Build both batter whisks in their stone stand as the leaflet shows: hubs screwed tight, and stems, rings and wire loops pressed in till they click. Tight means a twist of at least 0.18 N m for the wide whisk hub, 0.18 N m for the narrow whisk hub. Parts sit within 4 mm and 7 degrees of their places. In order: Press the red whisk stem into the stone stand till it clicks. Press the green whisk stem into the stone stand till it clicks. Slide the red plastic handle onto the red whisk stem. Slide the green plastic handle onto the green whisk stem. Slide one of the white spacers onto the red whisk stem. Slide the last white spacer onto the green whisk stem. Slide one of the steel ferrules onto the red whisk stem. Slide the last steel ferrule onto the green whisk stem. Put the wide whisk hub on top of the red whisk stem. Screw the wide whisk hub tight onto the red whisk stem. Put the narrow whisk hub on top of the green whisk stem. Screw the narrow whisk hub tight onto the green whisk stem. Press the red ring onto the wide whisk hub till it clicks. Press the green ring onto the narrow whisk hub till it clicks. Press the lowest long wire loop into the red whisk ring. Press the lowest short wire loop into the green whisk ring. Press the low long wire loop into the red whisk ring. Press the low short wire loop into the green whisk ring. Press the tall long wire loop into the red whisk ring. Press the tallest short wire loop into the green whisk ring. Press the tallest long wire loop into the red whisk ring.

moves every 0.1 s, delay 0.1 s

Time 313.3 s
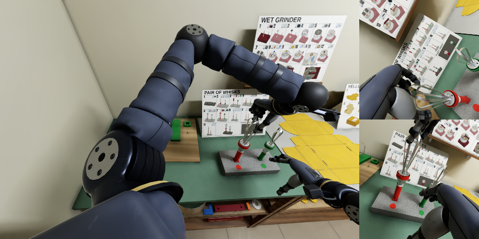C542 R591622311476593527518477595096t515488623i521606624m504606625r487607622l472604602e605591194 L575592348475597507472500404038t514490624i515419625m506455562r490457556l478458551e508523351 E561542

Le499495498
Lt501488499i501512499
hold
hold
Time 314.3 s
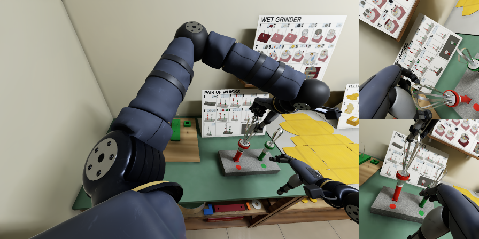C542 R591622311476593528518477595096t515488623i521606624m504606625r487607622l472604602e605590194 L575590348475597507472500404041t515491624i516416626m506455562r490457556l478458551e508522351 E561542

Lt501505500i500495500m500501505r500502503l501502504
Li500497500m500502507r500502506l500501503
Lt500502500m500501508r500501504l501502506
Lm500500506r500500502
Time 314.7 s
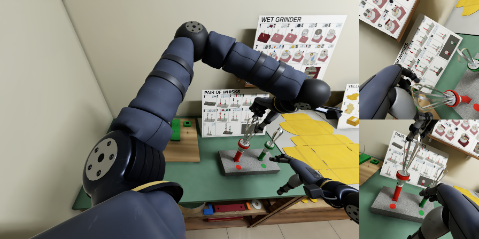C542 R591622311476593528518477595096t515488623i521606624m504606625r487607622l472604602e605591194 L575590348475597507472500404047t515496624i516411626m506456567r490459559l478460553e508522351 E561542

L499497500m500500505r500500502l500501502
L499484500i499500500l500500502
L500468499r500500502
L500458499r500500502
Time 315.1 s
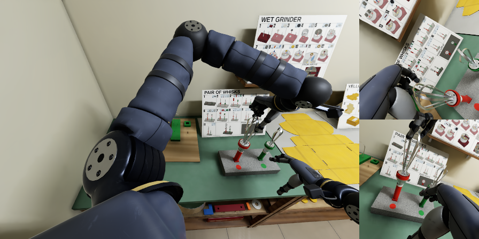C542 R591622311476593527518477595096t515488623i521606624m504606625r487607622l472604602e605590194 L575587348475597507472500404048t515496624i515411626m506457574r490459562l478461557e507521351 E561542

L500458499r500500502l501500502e493482494
L500474500r500500502
L500492500
L500500501r500501501
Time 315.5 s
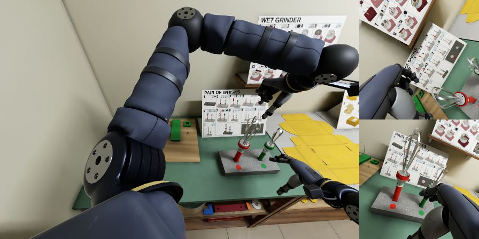C542 R591622311476593528518476595096t515488623i521606624m504606625r487607622l472604602e605591195 L575572348476597507472500404048t515496624i515411626m506457574r490459565l479461559e505515349 E561542

Lr500501501
hold
hold
L491497507500503500500t500495500i500503500
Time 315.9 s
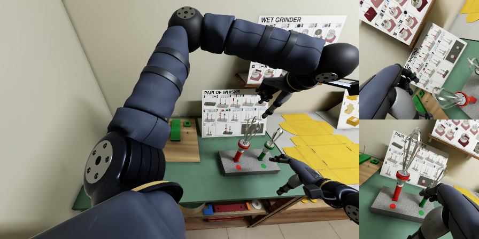C542 R591622311476593527518477595096t515488623i521606624m504606625r487607622l472604602e605591194 L575572348475597507472500404048t515496624i515411626m506457574r490460566l479461560e505515349 E561542

L481497516500506500500
L471503524500509500500t500495500i500503500
L464512529500511500500i500503500
L461516531500513500500t500496500i500503500e444522517
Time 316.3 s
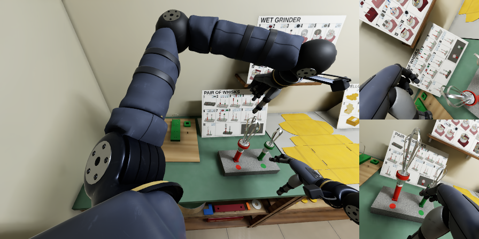C542 R590622311476593528518476595096t515488623i521606624m504606625r487607622l472604602e605591195 L568572355476597509464500407042t515492624i515413626m506457574r490460566l479461560e494517354 E561542

L462518530500515500500t500499500i500502500e441526513
L464519529500516500500t500497500i500502500e442538511
L464520529500517500500t501493500i501507500m500500498r500500498l500500498e442548507
L463521530500517500500t500501500i500500499m500500501r501500500l500501500
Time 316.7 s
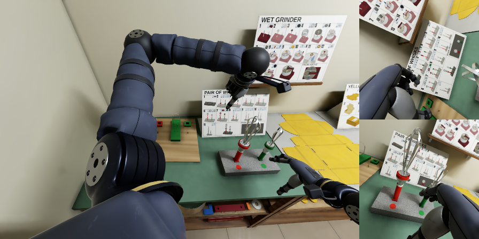C542 R591622311476593528518476595096t515488623i521606624m504606625r487607622l472604602e605591195 L552579368479597514444500417038t515489624i515416626m506457574r490460566l479461560e469530360 E561542

L463521530500517500500i500498500m500500501r500500501
L464520529500518500500r500500501l500500501
L465519528500518500500t500502500
L465520528500518500500
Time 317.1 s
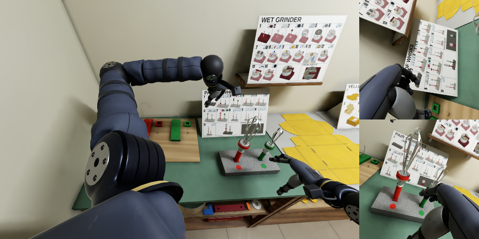C542 R591622311476593528518477595096t515488623i521606624m504606625r487607622l472604602e605591194 L536589381483597519425500434038t515490624i515416626m506457574r490460566l479461560e445551357 E561542

L464521528500518500500e466536477
L464521529501518500500e474533478
L464522529501518500500e478527479
L464523529500517500500e484520483
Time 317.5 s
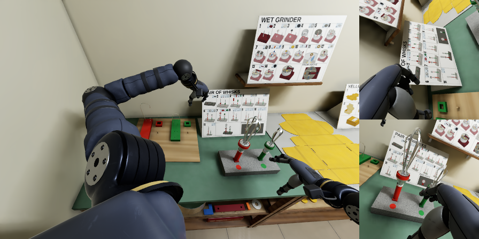C542 R591622311476593528518477595096t515488623i521606624m504606625r487607622l472604602e605591194 L520598394489597523410500457039t515490624i515416626m506457575r490460566l478461560e430567347 E561542

L465524529500517500500e489515487
L466527528500516500500e494512491
L467529527501515501500e498509495
L470533524501514501500
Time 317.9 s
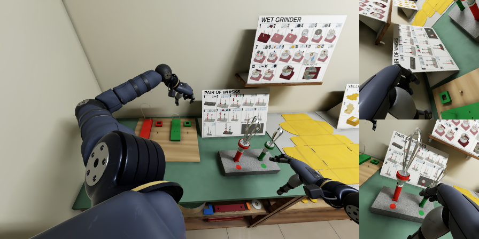C542 R591622311476593528518476595096t515488623i521606624m504606625r487607622l472604602e605591195 L505609407496597525402500481039t515490624i515416626m506457575r490460566l478461560e425574341 E561542

L475536520501512500500
L484534513501508500500
L493529506500505500500
L498517502
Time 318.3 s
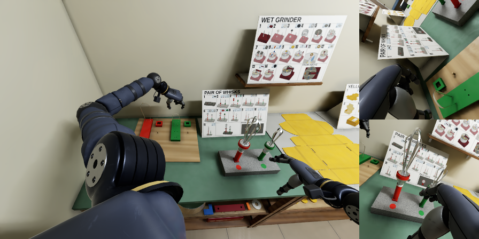C542 R591622311476593528518476595096t515488623i521606624m504606625r487607622l472604602e605591194 L494624415500597526400500498039t515490624i515416626m506457575r490460566l478461560e425576341 E561542

hold
L500500499
Le500503499
hold
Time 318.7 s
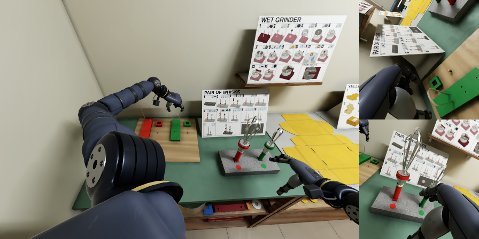C542 R591622311476593528518477595096t515488623i521606624m504606625r487607622l472604602e605591194 L494628416500597525400500500039t515490624i515416626m506457575r490460566l478461560e426576342 E561542

hold
L501510500
L501520500500498500500
L500522500
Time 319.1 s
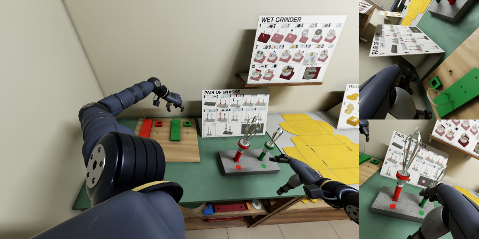C542 R591622311476593528518477595096t515488623i521606624m504606625r487607622l472604602e605591195 L494630416500597525400500500039t515490624i515416626m506457575r490460566l478461560e426577342 E561542

L500519500
L500515500e503506500
L500511500e502506499
L500506499
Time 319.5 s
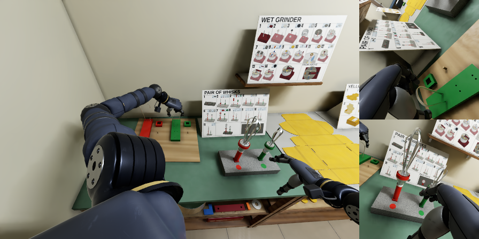C542 R591622311476593528518477595096t515488623i521606624m504606625r487607622l472604602e605591194 L494639416500597525400500498039t515490624i515416626m506457575r490460566l478461560e427579342 E561542

hold
hold
hold
Lt500491500i500507500
Lt500497500i500501500
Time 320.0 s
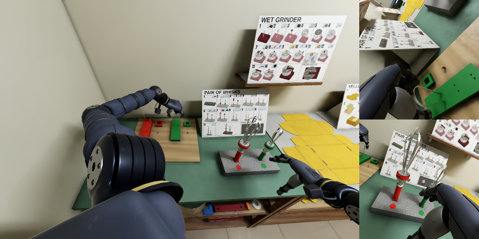C542 R591622311476593528518477595096t515488623i521606624m504606625r487607622l472604602e605591194 L494640416500597525400500498039t515490624i515416626m506457575r490460566l478461560e427579342 E561542

Lt501493500i501506500m500500498r500500499l501500499
Lt500497500i500505500m500499500r500500501l501500500
Li500505500m500499500r500500501
Lt500497500i500505500m500500501r500500501
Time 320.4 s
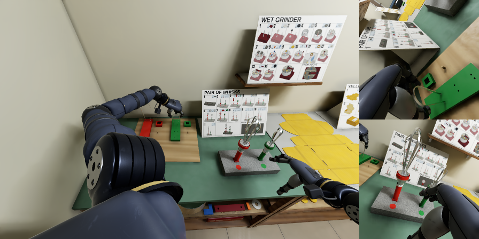C542 R591622311476593528518477595096t515488623i521606624m504606625r487607622l472604602e605591194 L494640416500597525400500498029t515484624i515423626m506456574r490460566l479461559e427579342 E561542

Li500504499r500500499
Lt501493499i501508499m500501498r500500497l500500498
Lt501488498i501511498m500500497
Lm500500497r500500497l501500497
L500498500t501488498i501512498m500500497r500500497
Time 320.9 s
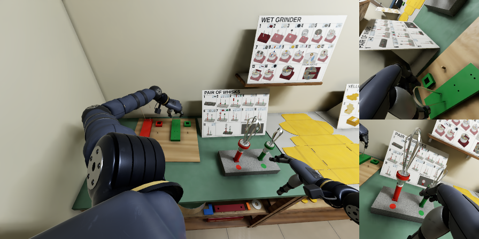C542 R591622311476593528518477595096t515488623i521606624m504606625r487607622l472604602e605591194 L494640416500597525400500498027t515483624i515424625m506457573r490460564l479461558e427579342 E561542

L500494500m500500497r500500497l501500497
L500489500m500500497r500500497
L500486500m500500497r500500497l500500498
L501484499m500500497r500500497l500500498
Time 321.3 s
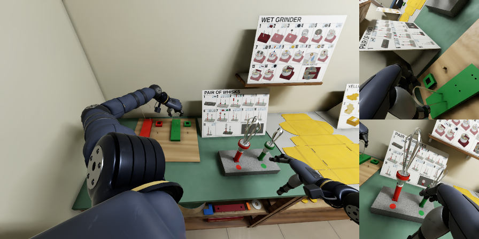C542 R591622311476593527518477595096t515488623i521606624m504606625r487607622l472604602e605591194 L494638416500597525400500498027t515482624i515424625m506456569r490460561l480461555e427579342 E561542

L501482499
L500486500m500500497r500499498l500499498
L500493500
hold
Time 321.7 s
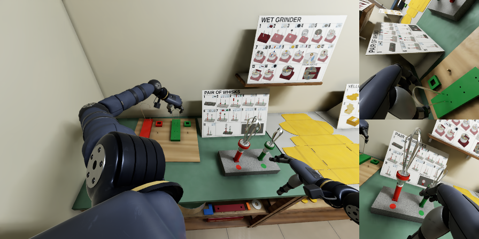C542 R591622311476593528518477595096t515488623i521606624m504606625r487607622l472604602e605591195 L494631416500597526400500498027t515482624i515424625m506456566r491460558l479460553e426577342 E561542

Lm500499498r499499499l500499499
hold
L504494497500501500500
L512483493500503500500t500488498r500498499l500499499
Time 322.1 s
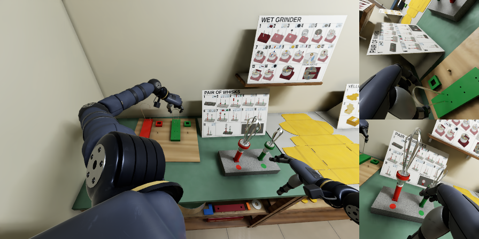C542 R591622311476593528518477595096t515488623i521606624m504606625r487607622l472604602e605591194 L494631416500597525400500498027t515482624i515424625m506455563r490459557l478459551e426577342 E561542

L523475487500505501500
L532470481500507500500e505492507
L537470477500508500500e506486509
L539471476500508500500e507474512
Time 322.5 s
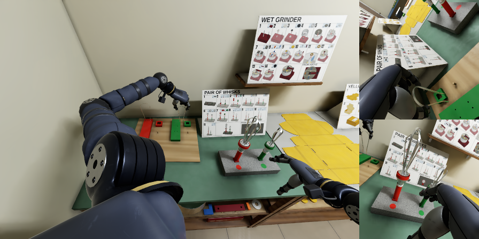C542 R591622311476593527518477595096t515488623i521606624m504606625r487607622l472604602e605591194 L505619409502597526400500507027t515482624i515424625m506455563r490457556l478458551e427574344 E561542

L540473475500509500500e511473514
L541474475500510500500e516478515
L542474476500511500500e519477516
L541474476499511500500
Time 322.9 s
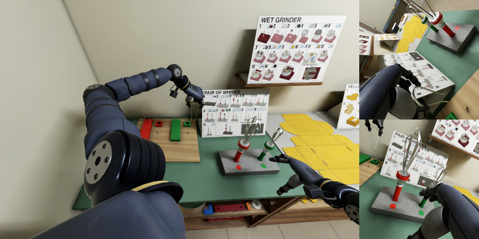C542 R591622311476593528518476595096t515488623i521606624m504606625r487607622l472604602e605591195 L523608399505597526402499521027t515482624i515424625m506455563r490457556l478458551e432564349 E561542

L541474475499511499500
L541474475500511499500
L541474476500512500500
L541474476500512500500
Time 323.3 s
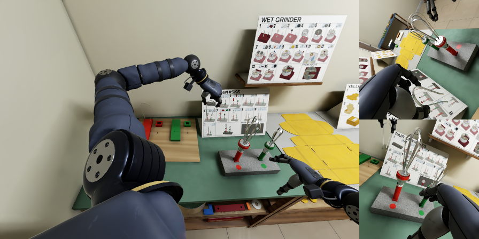C542 R591622311476593527518477595096t515488623i521606624m504606625r487607622l472604602e605591194 L542596388509597524407500537027t515482624i515424625m506455563r490457556l478458551e442554356 E561542

L541474476500512499500
L541475476500512499500e535475508
L541475476500511500500e538474506
L541474476500511500500e538475503
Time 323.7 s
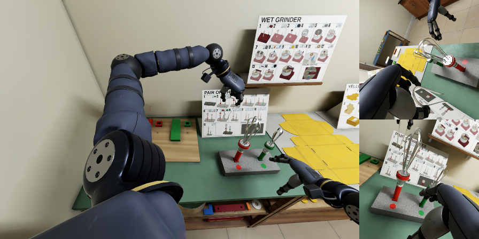C542 R591622311476593527518477595096t515488623i521606624m504606625r487607622l472604602e605591194 L560585377514597522416500554027t515482624i515424625m506455563r490457556l478458551e457544360 E561542

L541475475499511500500
L542474475500511500500
L542476475500510499500
L542477476500509499500e542482493
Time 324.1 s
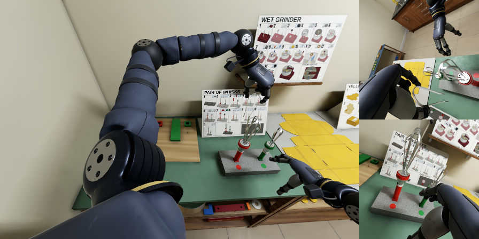C542 R591622311476593527518477595096t515488623i521606624m504606625r487607622l472604602e605591194 L579574366517597519426499567027t515482624i515424625m506455563r490457556l478458551e476533361 E561542

L542479475500509500500
L544481474500509500500
L542492475500508500500
L538508478500507499500
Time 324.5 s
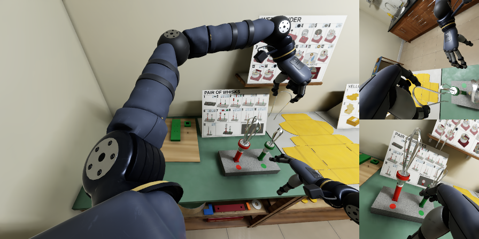C542 R591622311476593528518476595096t515488623i521606624m504606625r487607622l472604602e605591195 L598565355519597516436500577027t515482624i515424625m506455563r490457556l478458551e496527357 E561542

L527526484500505499500e526508494
L512542494e510514501
L502551499e500520506
L498553501e498522507
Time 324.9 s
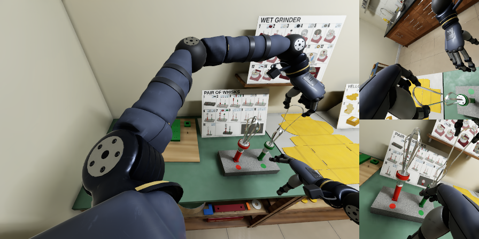C542 R590622311476593528518476595096t515488623i521606624m504606625r487607622l472604602e605591195 L607579350520597515440500580027t515482624i515424625m506455563r490457556l478458551e508531355 E561542

L499545501e499519505
L500535500e500515503
L500522499
L499509499
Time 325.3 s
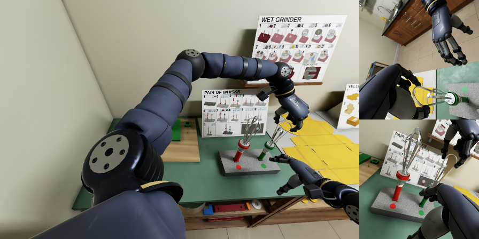C542 R591622311476593527518477595096t515488623i521606624m504606625r487607622l472604602e605591194 L607597350520597515440500580027t515482624i515424625m506455563r490457556l478458551e508539357 E561542

hold
hold
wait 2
L500501500
L499502501
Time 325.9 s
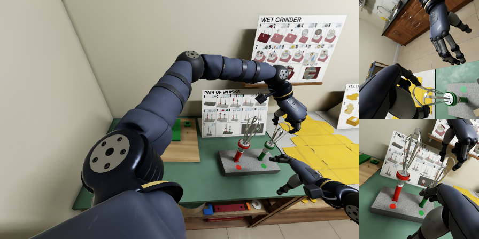C542 R591622311476593528518477595096t515488623i521606624m504606625r487607622l472604602e605591194 L607598350521597515440500580027t515482624i515424625m506455563r490457556l478458551e508540357 E561542

L498502501
L499502501
L500501500
hold
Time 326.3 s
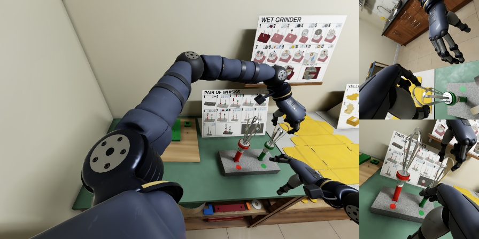C542 R591622311476593528518477595096t515488623i521606624m504606625r487607622l472604602e605591194 L607599350521597515440500580027t515482624i515424625m506455563r490457556l478458551e508541357 E561542

hold
hold
L499500500
L499501500
L499502500
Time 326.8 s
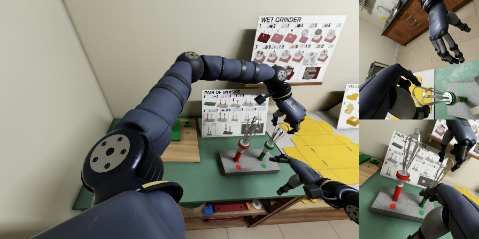C542 R591622311476593528518477595096t515488623i521606624m504606625r487607622l472604602e605591194 L607599350521597515440500580027t515482624i515424625m506455563r490457556l478458551e507541357 E561542

hold
L500502499
L500503499
L500504500
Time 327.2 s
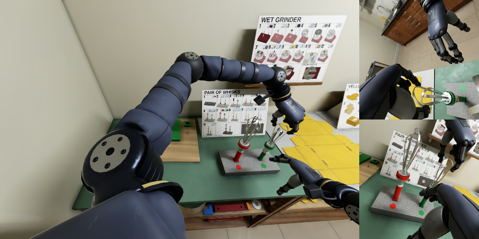C542 R591622311476593528518477595096t515488623i521606624m504606625r487607622l472604602e605591194 L606600350521597515440500580027t515482624i515424625m506455563r490457556l478458551e507541357 E561542

L500504500
hold
hold
hold
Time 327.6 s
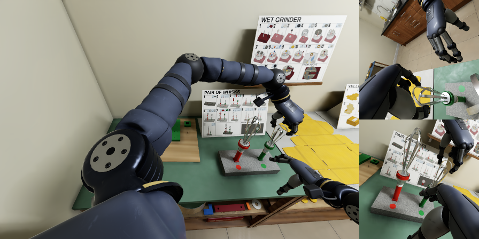C542 R591622311476593528518477595096t515488623i521606624m504606625r487607622l472604602e605591194 L606602350521597515440500580027t515482624i515424625m506455563r490457556l478458551e507542357 E561542

L500504500
L500508500
L500510500
L500510500
